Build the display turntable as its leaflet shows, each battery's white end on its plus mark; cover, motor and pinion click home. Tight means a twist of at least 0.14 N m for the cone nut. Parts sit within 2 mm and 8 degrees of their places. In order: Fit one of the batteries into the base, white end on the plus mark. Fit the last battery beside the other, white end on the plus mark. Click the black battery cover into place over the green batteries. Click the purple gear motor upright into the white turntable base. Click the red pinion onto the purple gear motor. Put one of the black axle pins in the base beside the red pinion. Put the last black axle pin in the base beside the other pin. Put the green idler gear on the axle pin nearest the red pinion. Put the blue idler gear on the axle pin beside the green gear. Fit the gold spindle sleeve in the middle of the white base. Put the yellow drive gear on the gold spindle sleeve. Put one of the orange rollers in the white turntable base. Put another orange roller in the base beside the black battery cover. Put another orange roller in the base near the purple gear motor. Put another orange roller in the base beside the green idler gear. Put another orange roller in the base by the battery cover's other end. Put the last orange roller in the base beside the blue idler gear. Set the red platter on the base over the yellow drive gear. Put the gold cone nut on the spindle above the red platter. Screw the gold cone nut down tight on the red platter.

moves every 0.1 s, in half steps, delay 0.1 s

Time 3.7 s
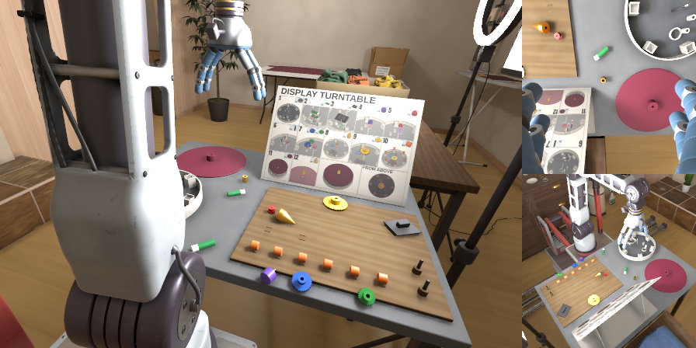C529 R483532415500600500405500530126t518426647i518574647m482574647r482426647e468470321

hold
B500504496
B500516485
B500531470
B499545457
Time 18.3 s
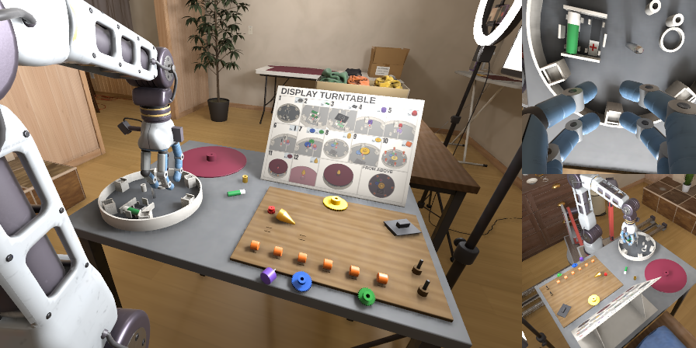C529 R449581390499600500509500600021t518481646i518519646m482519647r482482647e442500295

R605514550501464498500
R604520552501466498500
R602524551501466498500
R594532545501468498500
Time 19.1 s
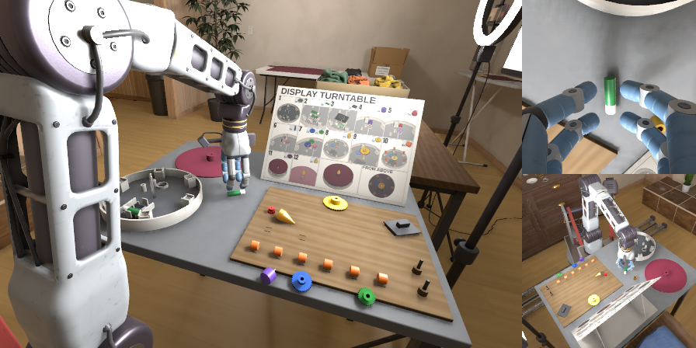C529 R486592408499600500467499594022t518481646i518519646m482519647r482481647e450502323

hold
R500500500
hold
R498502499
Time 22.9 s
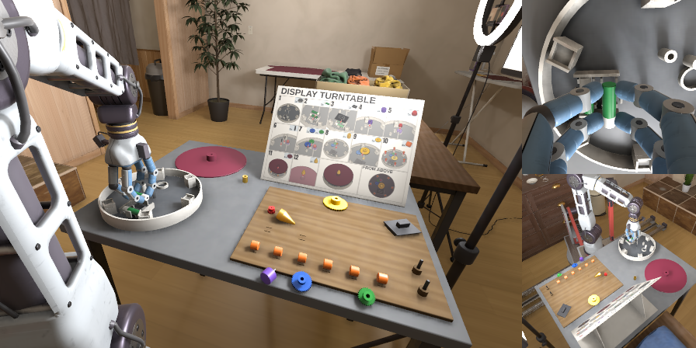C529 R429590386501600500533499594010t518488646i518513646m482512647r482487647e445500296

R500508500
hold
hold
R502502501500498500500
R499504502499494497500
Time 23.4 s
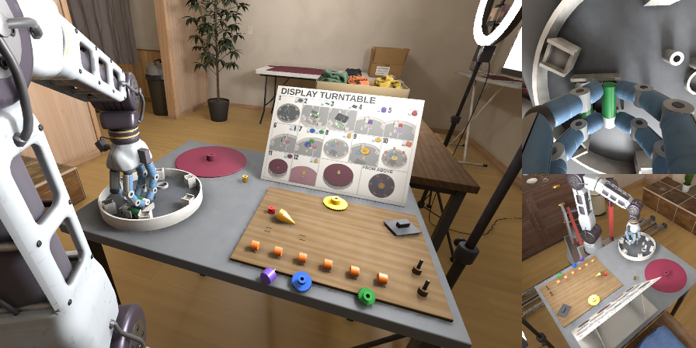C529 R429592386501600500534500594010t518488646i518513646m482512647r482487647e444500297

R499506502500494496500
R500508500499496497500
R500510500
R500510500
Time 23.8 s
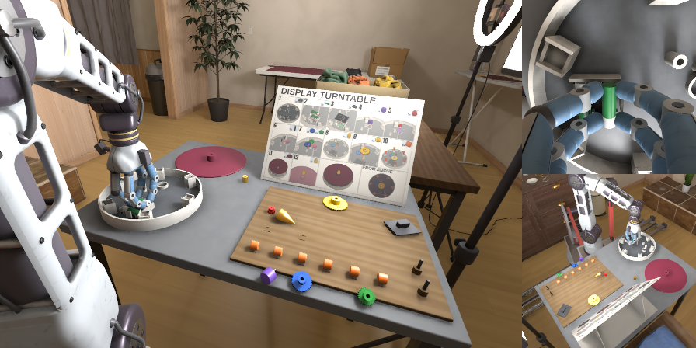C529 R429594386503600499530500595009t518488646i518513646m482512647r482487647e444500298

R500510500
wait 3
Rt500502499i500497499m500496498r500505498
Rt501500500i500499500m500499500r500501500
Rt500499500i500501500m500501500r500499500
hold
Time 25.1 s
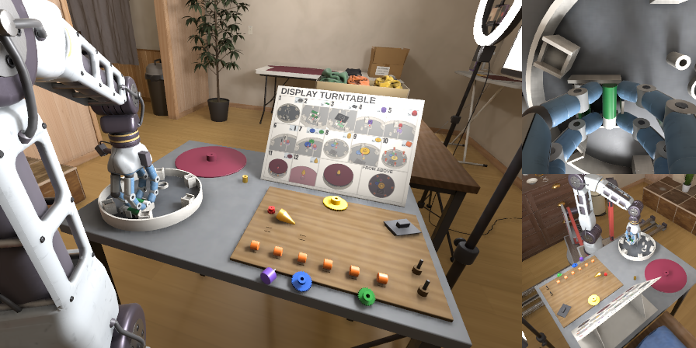C529 R429594386503600499530500595015t518485646i518516645m482515647r482484647e444500299

R503480499502504505500m500502500r500499500
R503486499i500500501
Rt500500501
hold
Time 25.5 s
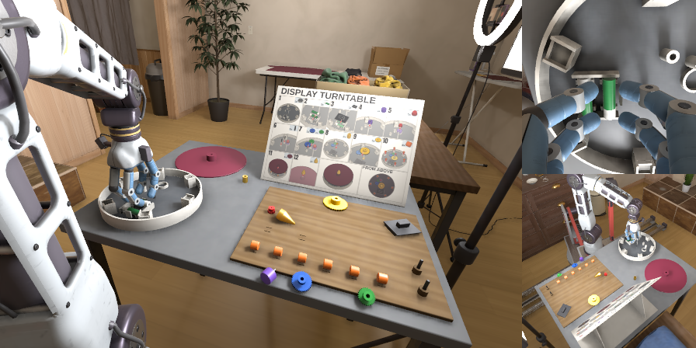C529 R429590386500600500533500595020t518482646i518518646m482518647r482482647e444500296

hold
Rt500501500i500499500m500497500r500503500
Rt500505500i500496500m500494500r500506500
Rt500506500i500495500
Rm500494500r500506500
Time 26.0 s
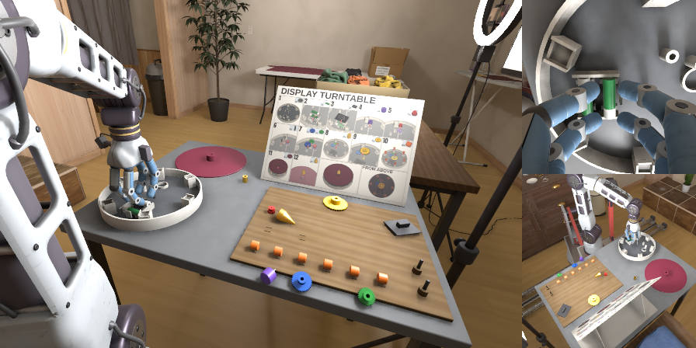C529 R429590386500600500533500595015t518485647i518516646m482515647r482486647e444500296

Rt500505500i500495500m500494500r500506500
Rt500505500i500495500m500494500r500506500
Rt500505500i500495500m500494499r500506499
Rt500505500i500495500m500495499
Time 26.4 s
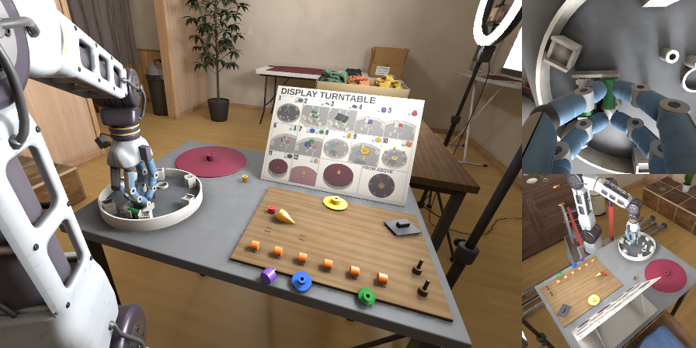C529 R429590386500600500533500595003t518492647i518510647m482508647r482492647e444500296

R500502500i500495500
R499506502t500501499i500499499r500503499
R499512502t500505498i500493497m500492497r500509497
R500514500i500494497m500493497r500508497
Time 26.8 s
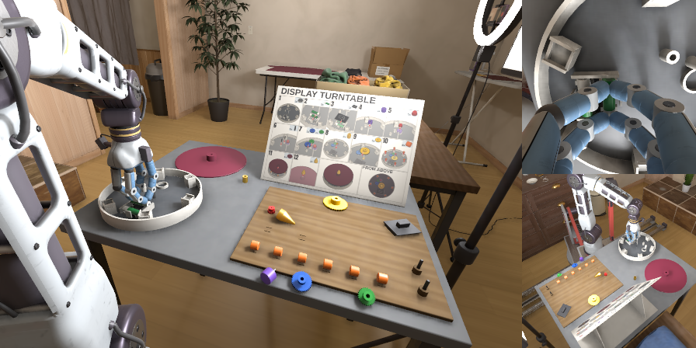C529 R429591387500600500533500595000t518494647i518508647m482507647r482493647e444500296

R498516499
R498518499t500506497i500491496m500489495r500511495
R500518500
R500514500
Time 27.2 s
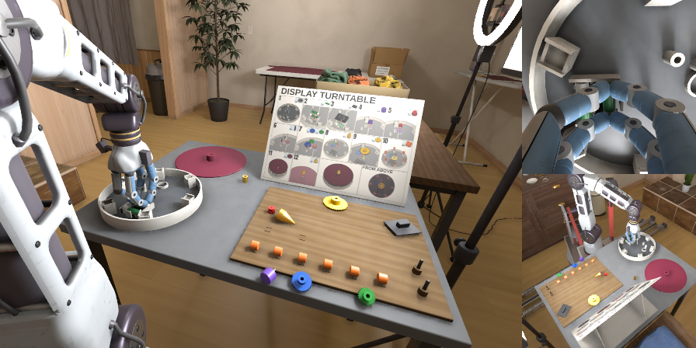C529 R429593387500600500533500595000t518495646i518507646m482507647r482493647e444500297

hold
hold
R501488498t500504498i500493497m500491496r500509496
R504462500t500496499i500501499m500500498r500500498
R520432498500500500500t500488500i500509500m500510500r500490500
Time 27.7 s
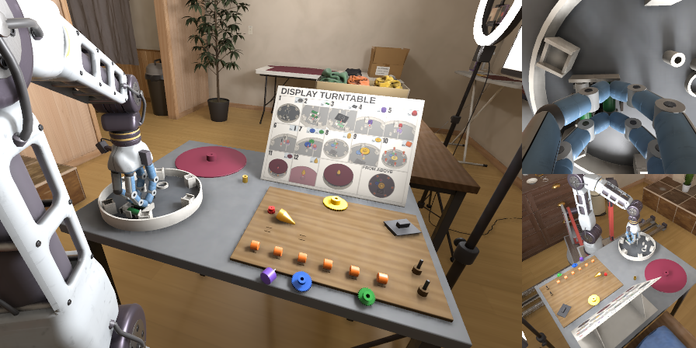C529 R429593386500600500533500595000t518495646i518507646m482506647r482494647e444500297

R543418496501498498500t500486500i500512500m500513500r500487500
R578430496501492498500i500511501
R606456494499490497500
R620474492499488497500
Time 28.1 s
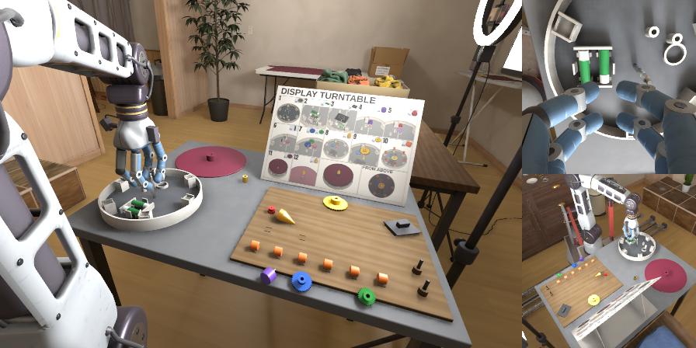C529 R438578386500600501530499595019t518482646i518517646m482517646r482484646e444501291

R622482492500488496500
R622486492500488496500
R624490493500488496500
R627492492500488494500
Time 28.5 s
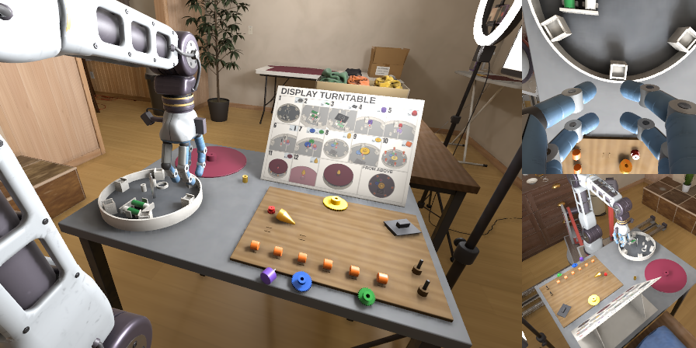C529 R461573384501600501523499597023t518480646i518519646m482519646r482481646e439501292

R627496492500488494500
R626498494500488496500
R626500494498488495500
R626500494498488495500
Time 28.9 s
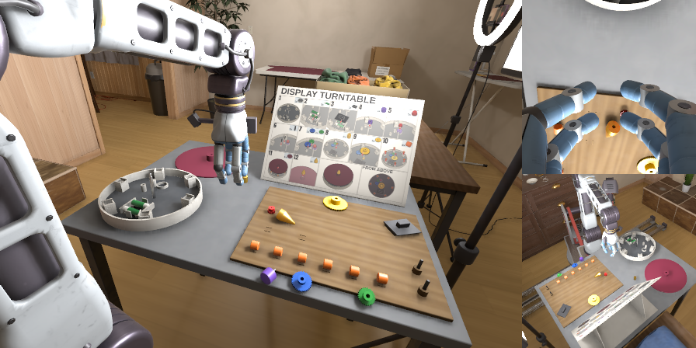C529 R491572382503600502513498599023t518480646i518519646m482519646r482481646e440500300

R624502493500488496500
R626504494500488496500
R626506494500488496500
R626508494500488496500
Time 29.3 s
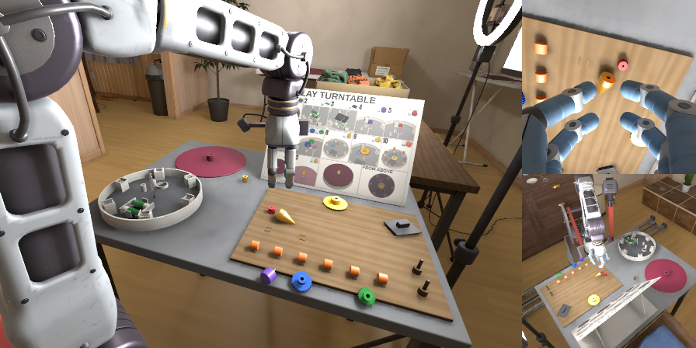C529 R514572381505600502505498600023t518480646i518519646m482519646r482481646e449500311

R626510494500488496500
R626512494498488495500
R624514493498488495500
R624516493500488496500
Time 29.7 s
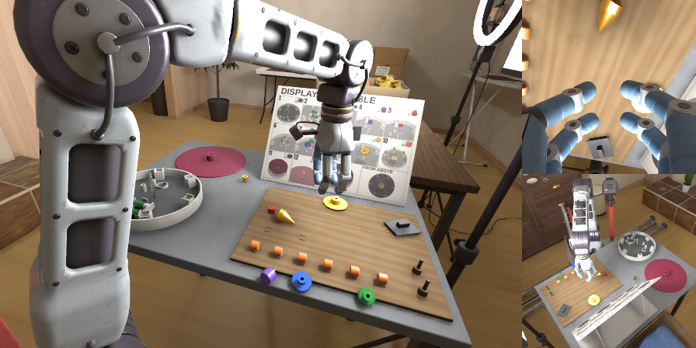C529 R545573379507600502495499600023t518480646i518519646m482519646r482481646e464503321

R624518493500488496500
R622522494500488496500
R620528493500488496500
R613536493500490496500
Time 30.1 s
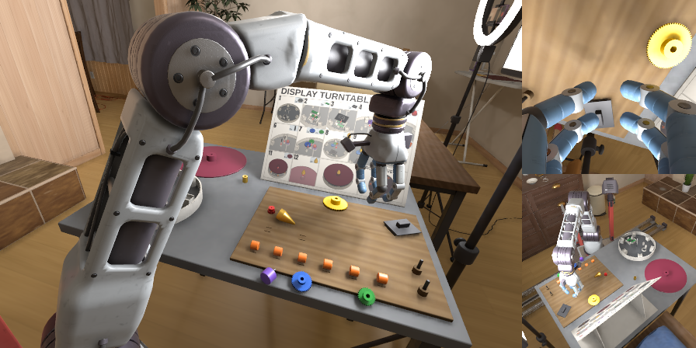C529 R571577377509600502486499599023t518480646i518519646m482519646r482481646e483511329

R600542494500490496500
R568544498
R536538498499496497500
R513522499
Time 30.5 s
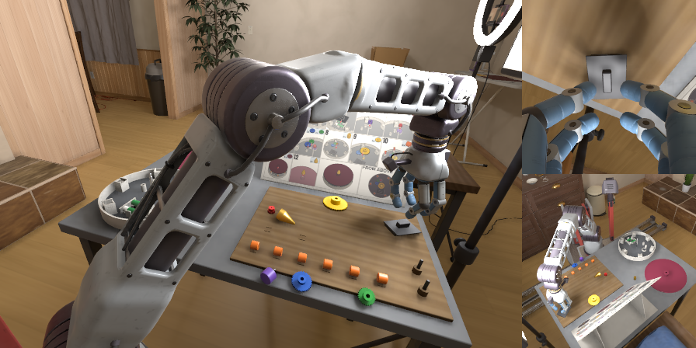C529 R591585376511599503480500598023t518480646i518519646m482519646r482481646e499521333

R504508500501500498500
hold
hold
R499512502
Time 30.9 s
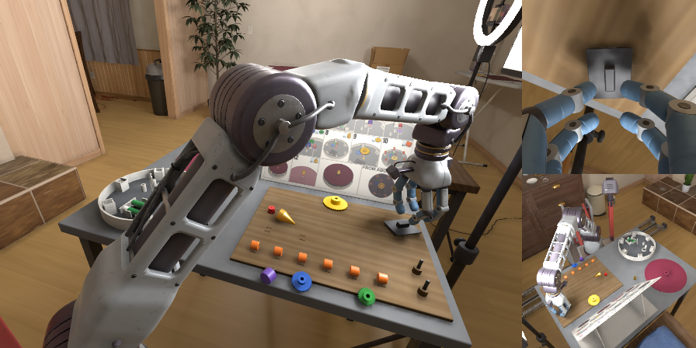C529 R594589376512599503479500598023t518480646i518519646m482519646r482481646e501522333

R499524502
R501530503
R499524502
R499516502
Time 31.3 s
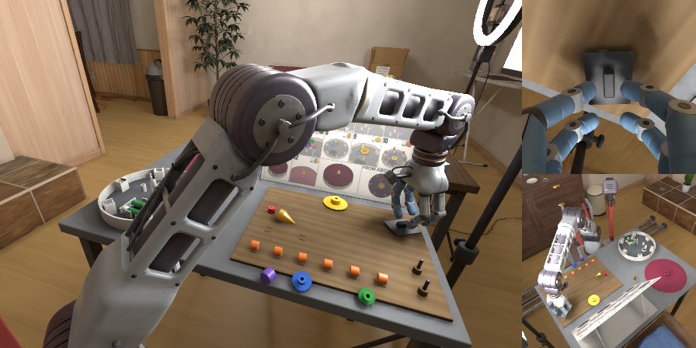C529 R594593376512599503479500598023t518480646i518519646m482519646r482481646e501522333

hold
hold
hold
Rt500503500i500497500m500497500r500503500
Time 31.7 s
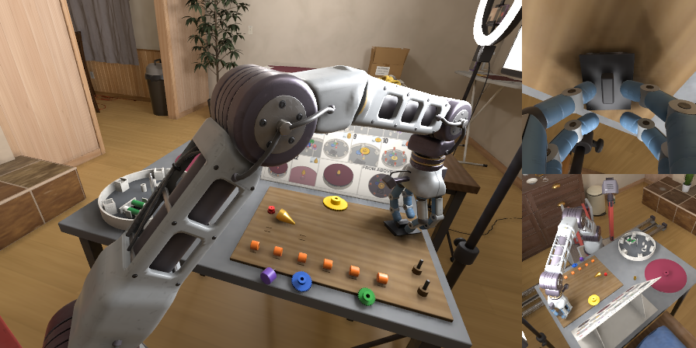C529 R594595376512599503479500598023t518480646i518519646m482519646r482481646e501522334

Rt500504500i500496500m500495500r500505500
Ri500496500
Rt500504500i500495500m500495500r500505500
Rt500504500i500495500m500495500r500505500
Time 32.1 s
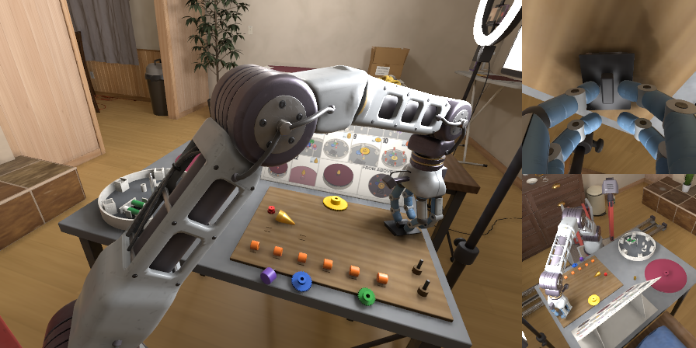C529 R594595376512599503479500598016t518484646i518516646m482515646r482485647e501522334

Rt500504500m500495500r500505500
Rt500504500i500495500m500495500r500505500
Rt500499500i500500499m500495500r500505500
Ri500500499m500495500r500505500
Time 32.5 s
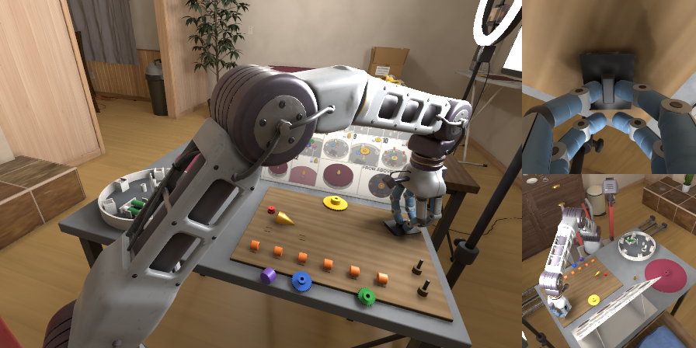C529 R594595376512599503479500598010t518487647i518513647m482510647r482490647e501522334

Rt500501500i500498500m500497500r500503500
Rt500506498i500492498m500495497r500505497
Rt500511496i500486495m500489494r500511494
Rt500513495i500482492m500485492r500515492
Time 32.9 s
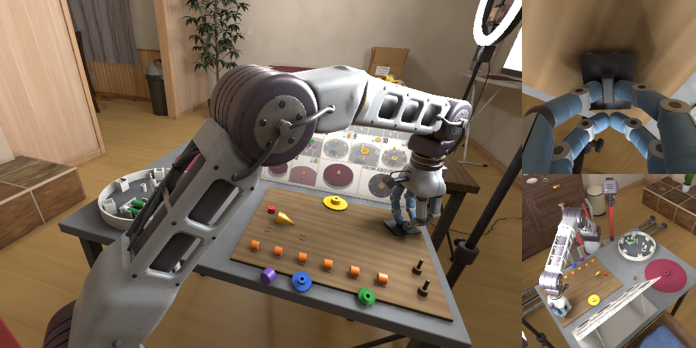C529 R594595376512599503479500598008t518487647i518512647m482506646r482494646e501522334

hold
R494492500500502500500
R480476500
R452466502500504500500
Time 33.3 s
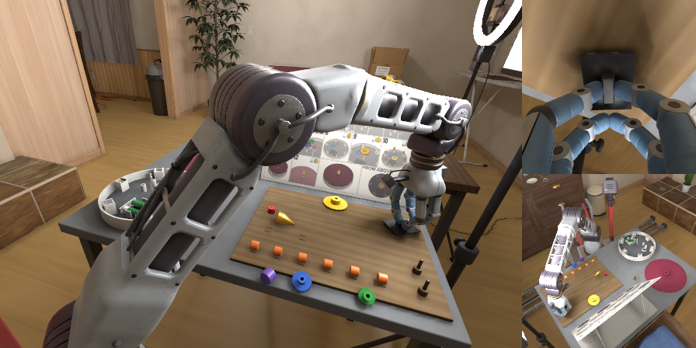C529 R593594376512599503480500598007t518489646i518511647m482506645r482495646e501522333

R417468502500508500500
R391472502500512500500
R381478505500512500500
R379484504499512502500
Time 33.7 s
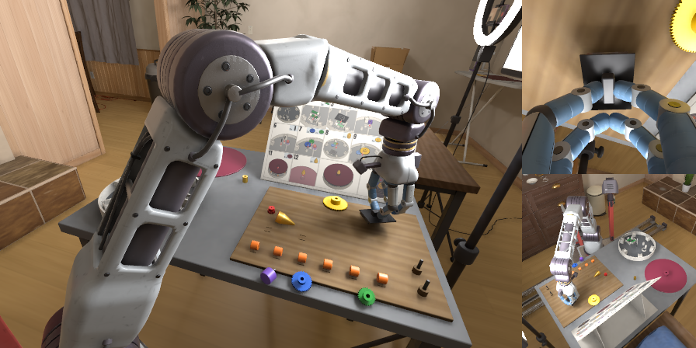C529 R574587377512599502486500599007t518489646i518511647m482506645r482495646e487513330

R377486503499512502500
R377488503499512502500
R377490503499512502500
R377492503499512502500
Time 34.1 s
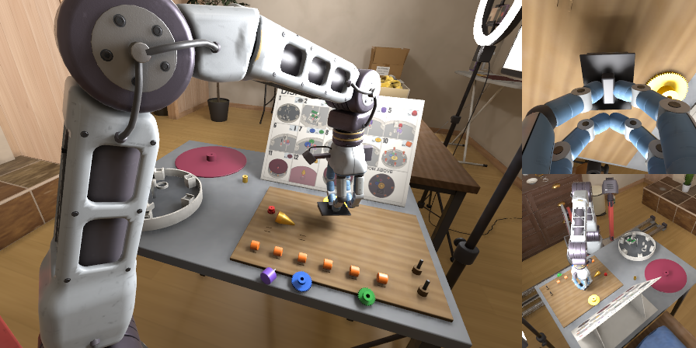C529 R548584378512599500495500600007t518489646i518511647m482506645r482495646e467504323

R377492505500512500500
R377494505502512501500
R379494504501510503500
R379494504499510502500
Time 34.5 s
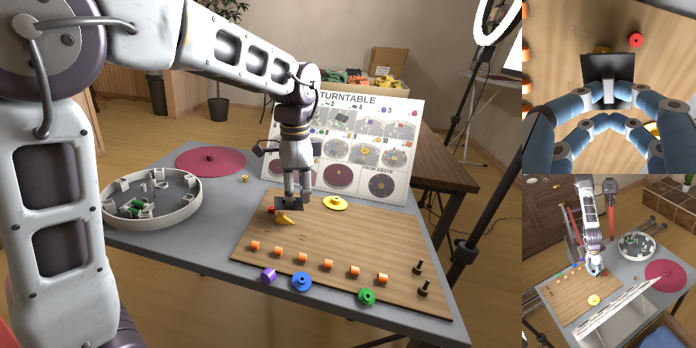C529 R524583379513599500503500600007t518489646i518511647m482506645r482495646e450501313

R377496505499512502500
R377498503499512502500
R377498503501512503500
R377498505501512503500
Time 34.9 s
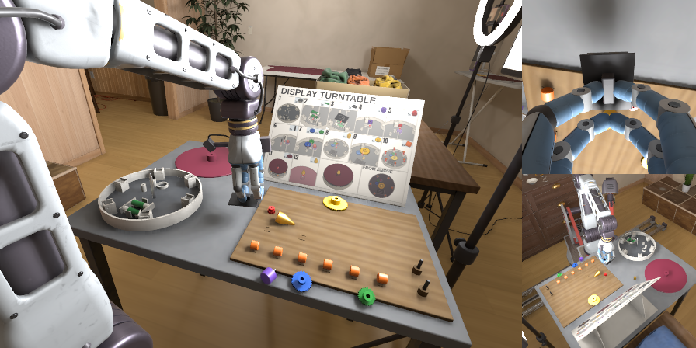C529 R498582379513599498511501599007t518489646i518511647m482506645r482495646e441500302

R377498505499512502500
R378500506499512502500
R378500506501512503500
R377502505501512503500
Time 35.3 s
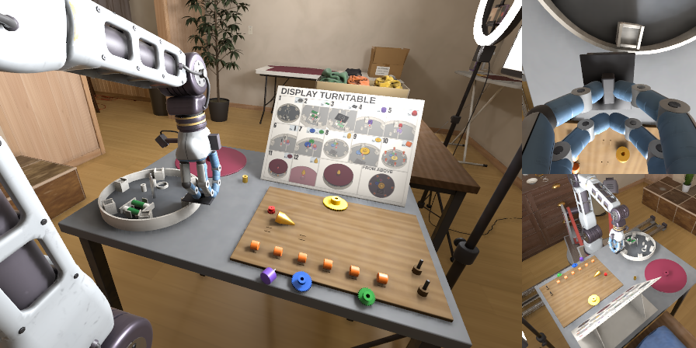C529 R469582380513599497521500598007t518489646i518511647m482506645r482495646e439501292

R376502507499512502500
R378506506499512502500
R383510505501512503500
R407518505501508503500
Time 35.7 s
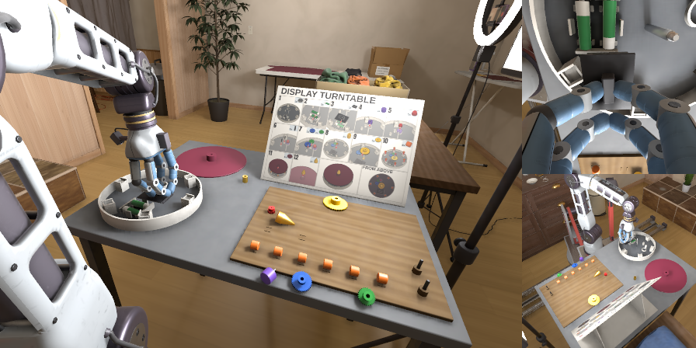C529 R443583381513599496530500595007t518489646i518511647m482506645r482495646e444501291

R446528506499504502500
R477528503
hold
hold
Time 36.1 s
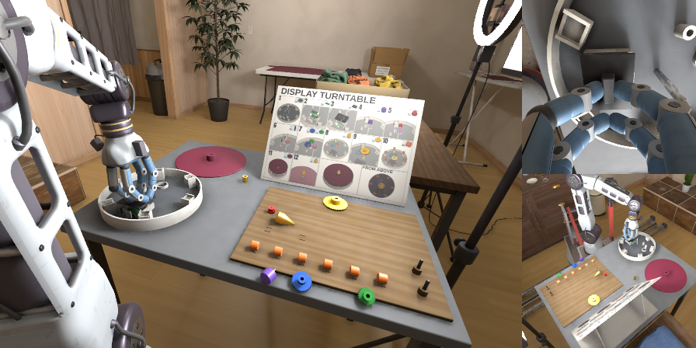C529 R432588382513599495533500595007t518489646i518511647m482506645r482495646e445501295

R499500502
hold
R500502500
R500506500502502501500
R500508500
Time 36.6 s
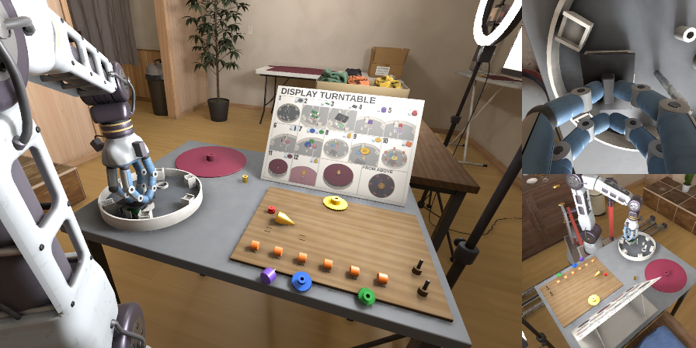C529 R432588382512599495533500595007t518489646i518511647m482506645r482495646e445501295

R502510501
R502510501
R500510500
R500506500
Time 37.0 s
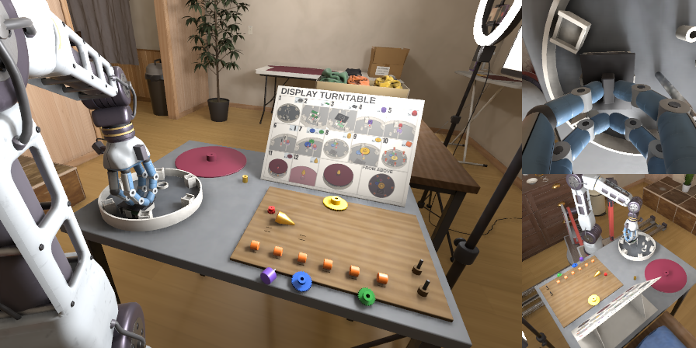C529 R432590382512599496533500594007t518489646i518511647m482506645r482495646e445500295

R500504500
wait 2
R500508500
R500516500
R502522501
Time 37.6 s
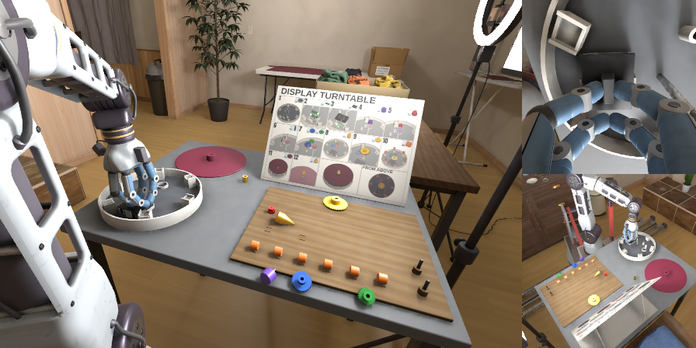C529 R432591382512599496533500594006t518489646i518511646m482506645r482495646e445500295

R503528499
hold
R502524501
R500512500
